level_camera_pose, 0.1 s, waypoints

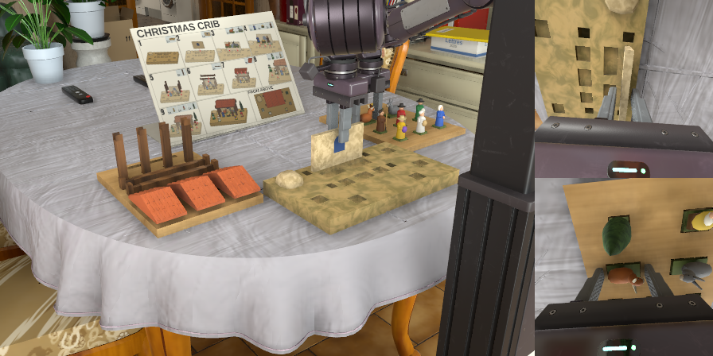R 243 454 1351, 0 100 0, 81 0 58, 63. L 134 388 1053, 0 100 -1, -57 0 82, 22. Base. Camera 1252, -1 42 91, 100 2 0
R561614588500600500581500558063 L534597513500600499443500582022 B500500500

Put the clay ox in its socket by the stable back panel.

R561613588500600500581500558010 L534597513500600500443500582023
